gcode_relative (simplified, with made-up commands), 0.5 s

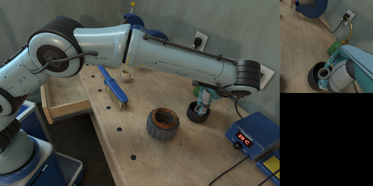R 945 330 937, 0 0 -100, -9 100 0, 23, tips 19 27 148, 19 82 149, 8 54 74, -12 51 67, -26 50 60. Camera 815 -197 1378, -18 75 -64, 95 30 9

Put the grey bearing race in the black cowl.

G91 G1 X0.3 Y0.2 Z-0.2 A0.0 B0.0 C0.0 S26.9
M100 (thumb) 0.3 -4.0 -0.3
M100 (index) -0.2 3.3 0.3
